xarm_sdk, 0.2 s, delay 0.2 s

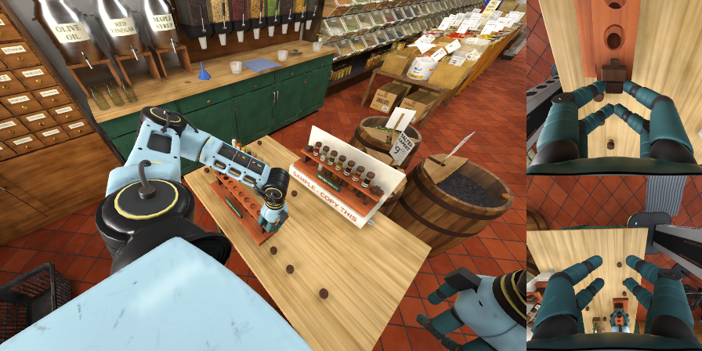R 358 -99 312, 0 0 -100, -100 2 0, 30, tips 19 -23 131, 19 23 131, -19 23 131, -19 -23 131. L 341 293 101, 0 1 -100, 100 2 0, 16, tips 19 16 131, 19 -16 130, -19 -6 127, -19 6 127. Base. Head 50 47. Camera 104 63 703, 44 53 -73, 77 -64 0
right.set_servo_cartesian([357.9, -98.9, 312.0, -180.0, -0.1, -90.9])
right.set_gripper_position(229)
right.move_thumb(18.5, -23.1, 130.9)
right.move_index(18.6, 23.2, 131.1)
right.move_middle(-18.6, 23.0, 131.2)
right.move_ring(-18.6, -22.8, 131.0)
left.set_servo_cartesian([340.7, 292.9, 101.3, 179.8, -0.3, 90.9])
left.set_gripper_position(125)
left.move_thumb(18.6, 16.2, 130.7)
left.move_index(18.6, -16.4, 130.5)
left.move_middle(-18.6, -6.3, 127.0)
left.move_ring(-18.6, 5.9, 127.0)
base.move(0.0, 0.0, 0.0)
head.move(50.2, 46.7)

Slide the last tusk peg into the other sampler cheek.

right.set_servo_cartesian([357.9, -98.8, 312.0, -180.0, -0.1, -90.9])
right.set_gripper_position(225)
right.move_thumb(18.5, -22.9, 130.9)
right.move_index(18.6, 23.6, 131.3)
right.move_middle(-18.6, 22.4, 130.4)
right.move_ring(-18.6, -22.4, 130.4)
left.set_servo_cartesian([340.7, 293.0, 101.5, 179.8, -0.4, 90.9])
left.set_gripper_position(178)
left.move_thumb(18.6, 20.9, 131.1)
left.move_index(18.6, -21.2, 130.7)
left.move_middle(-18.6, -11.9, 127.8)
left.move_ring(-18.6, 11.4, 127.8)
base.move(0.0, -0.1, 0.0)
head.move(50.1, 46.7)
